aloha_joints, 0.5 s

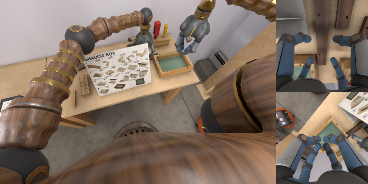R joints 82 93 -78 131 100 -97 50, 482 -398 298, 0 0 -100, 100 -1 0, 16, tips 0 -18 179, 18 0 178, 0 18 179, -18 0 179. L joints -11 84 -98 53 89 -80 -70, 728 -237 87, 0 0 -100, 70 72 0, 95, tips 0 57 179, 57 0 179, 0 -57 179, -57 0 179. Torso joints 319. Base. Camera 95 -20 741, 40 -11 -91, -26 -97 0
[-0.195, 1.465, -1.705, 0.919, 1.561, -1.396, -1.219, 0.48, 0.000, 0.057, 0.179, 0.057, 0.000, 0.179, 0.000, -0.057, 0.179, -0.057, 0.000, 0.179, 1.438, 1.618, -1.367, 2.284, 1.737, -1.694, 0.868, 0.08, 0.000, -0.018, 0.179, 0.018, 0.000, 0.178, 0.000, 0.018, 0.179, -0.018, 0.000, 0.179, 0.319, 0.000, 0.000, 0.000]

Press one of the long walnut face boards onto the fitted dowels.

[-0.220, 1.423, -1.742, 0.866, 1.561, -1.342, -1.242, 0.49, 0.000, 0.057, 0.179, 0.057, 0.000, 0.179, 0.000, -0.058, 0.179, -0.057, 0.000, 0.179, 1.438, 1.616, -1.369, 2.285, 1.734, -1.692, 0.868, 0.08, 0.000, -0.018, 0.179, 0.018, -0.001, 0.179, 0.000, 0.018, 0.179, -0.018, 0.000, 0.179, 0.321, 0.000, 0.000, 0.000]
